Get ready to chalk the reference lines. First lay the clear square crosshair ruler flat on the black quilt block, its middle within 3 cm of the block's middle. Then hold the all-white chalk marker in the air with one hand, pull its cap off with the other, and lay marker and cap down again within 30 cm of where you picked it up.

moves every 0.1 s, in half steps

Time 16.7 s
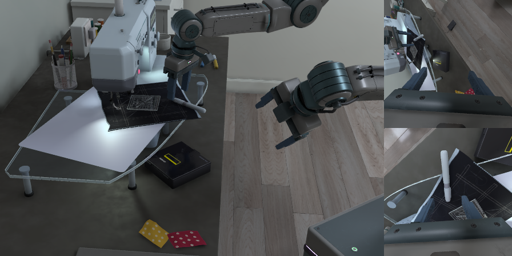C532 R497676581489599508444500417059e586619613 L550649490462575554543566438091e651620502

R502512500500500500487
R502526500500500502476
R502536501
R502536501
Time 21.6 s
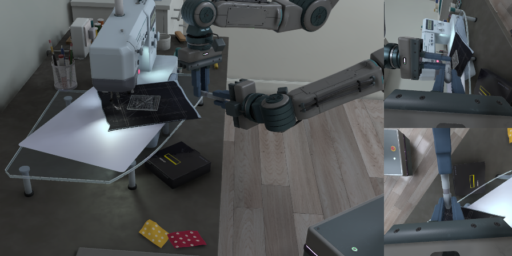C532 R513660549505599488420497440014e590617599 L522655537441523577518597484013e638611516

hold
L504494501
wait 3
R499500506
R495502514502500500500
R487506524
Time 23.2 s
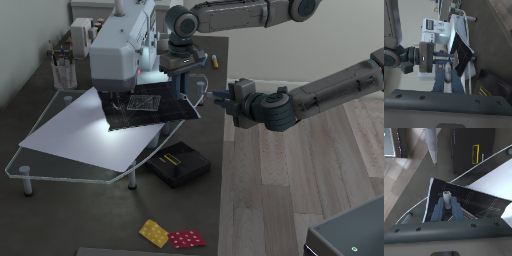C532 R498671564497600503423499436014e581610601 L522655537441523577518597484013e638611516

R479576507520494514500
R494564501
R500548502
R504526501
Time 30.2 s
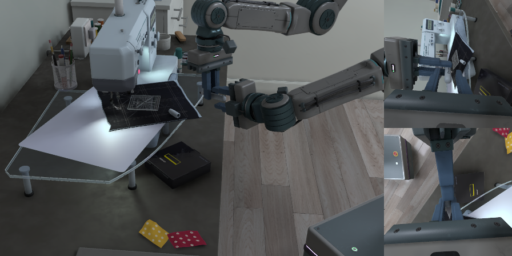C532 R519658541505599489420497440012e594618594 L522655537441523577518597484034e638611516

R462512555
R445520579502498501500
R438530600508496506500
R435538613515496511500
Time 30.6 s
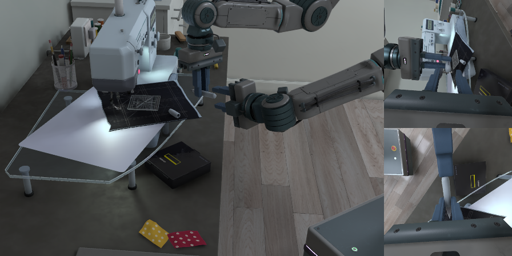C532 R512661551505599490420498440012e589617600 L522655537441523577518597484034e638611516

R439544620520494514500
R442548623525492517500
R447554618525492517500 L506494499
R454562606524492515500
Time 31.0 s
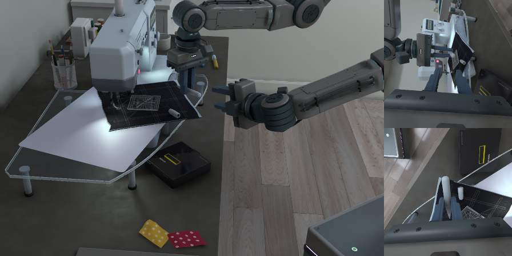C532 R503668569498600501423499436012e586617608 L522655537441523577518597484034e638611516

R467570576517494512500
R482572544
R494562518
R501544506
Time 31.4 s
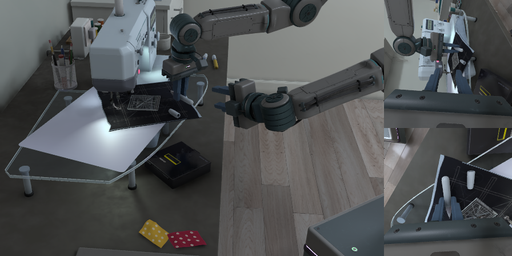C532 R498680579493599508424500434012e585617611 L522655537441523577518597484034e638611516

R502524501
hold
hold
hold
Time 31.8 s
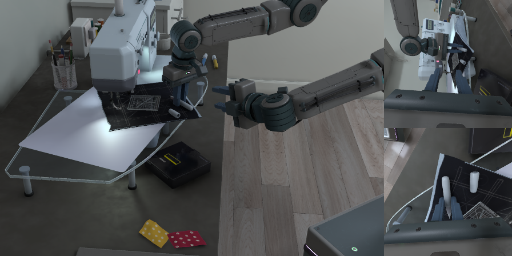C532 R498683579492599508425500434012e585617610 L522655537441523577518597484034e638611516

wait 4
R504494499
hold
hold
hold
R504496499500500500518
hold
hold
hold
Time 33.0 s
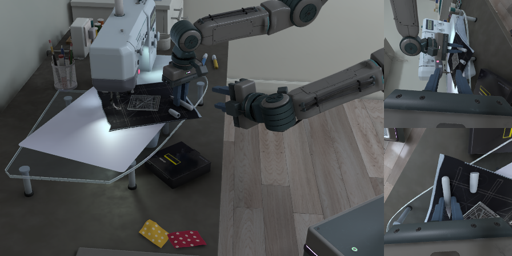C532 R498683579492599508425500434012e585617610 L522655537441523577518597484034e638611516

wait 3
R502496500
hold
hold
R502480500
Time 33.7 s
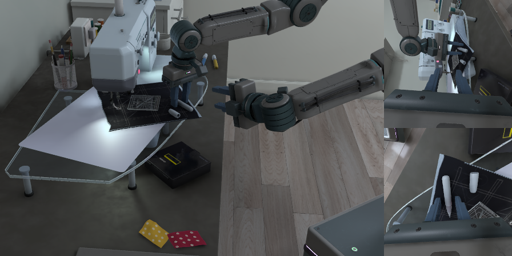C532 R498683579492599508425500434030e585617610 L522655537441523577518597484034e638611516

R506462499500500500503
R518432500
R534410498500500500530
R551400498
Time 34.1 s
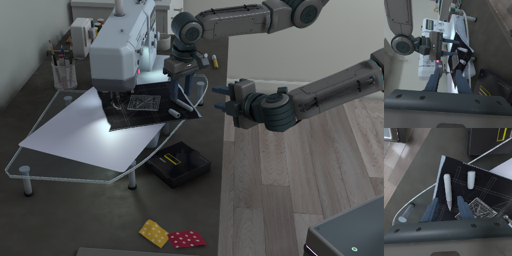C532 R500676579492599508425499434051e587619612 L522655537441523577518597484034e638611516

R563406497502500500518
R559426496
R547448497
R528470497500500500500
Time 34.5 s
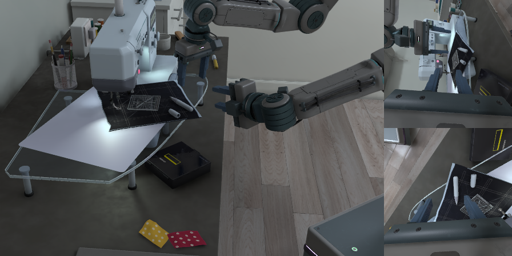C532 R508663578492599509425500434069e592624613 L523655537441523577518597484034e638611516

hold
R508492500
hold
hold
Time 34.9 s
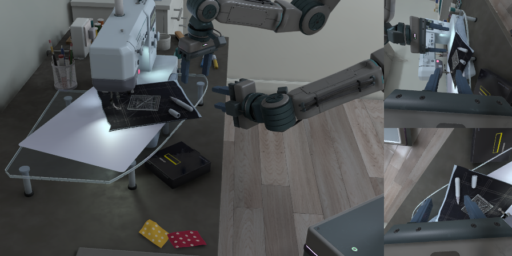C532 R509662578492599508425500434069e593625614 L522655537441523577518597484034e638611516

hold
hold
hold
hold
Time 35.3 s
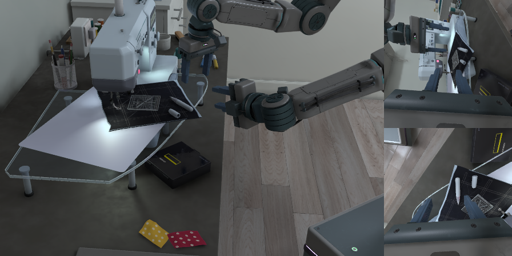C532 R509662578492599508425500434069e593625614 L522655537441523577518597484034e638611516

hold
hold
hold
hold
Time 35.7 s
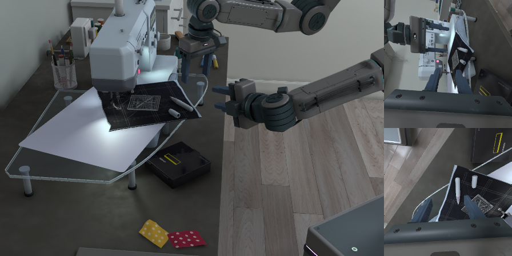C532 R509662578492599508425500434069e593625614 L522655537441523577518597484034e638611516

done
